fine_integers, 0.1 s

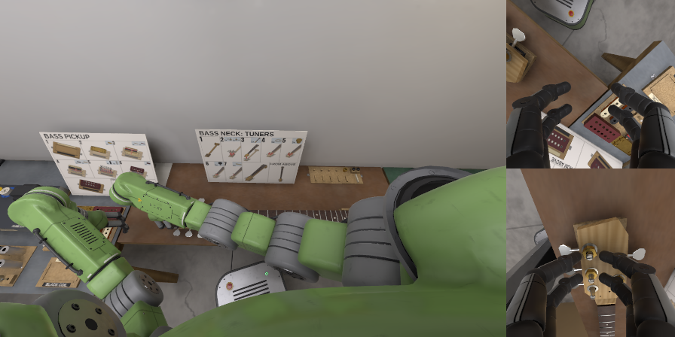R 405 210 76, -7 -19 -98, 92 -39 0, 23, tips 18 -20 146, 18 20 147, -18 20 146, -18 -20 146. L 386 412 134, 0 0 -100, -39 92 0, 55, tips 19 36 147, 18 -36 147, -18 -36 147, -18 35 147. Base. Head -16 57. Camera 100 -16 792, 52 -15 -84, -28 -96 0
40467,21025,7600,25105,16709,-2529,2320,1842,-1951,14635,1842,1969,14651,-1842,1966,14641,-1842,-1963,14622,38575,41174,13414,6259,-30761,70,5533,1852,3570,14699,1842,-3563,14675,-1842,-3584,14681,-1842,3531,14689,0,0,0,-2794,9951

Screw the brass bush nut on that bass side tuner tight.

40650,20919,6613,23622,18554,-2396,2218,1849,-1898,14576,1842,1920,14607,-1842,1946,14624,-1842,-1956,14627,38575,41159,13425,6261,-30776,89,5515,1852,3570,14703,1842,-3524,14632,-1842,-3575,14687,-1842,3521,14695,3,-10,-2,-2792,9949
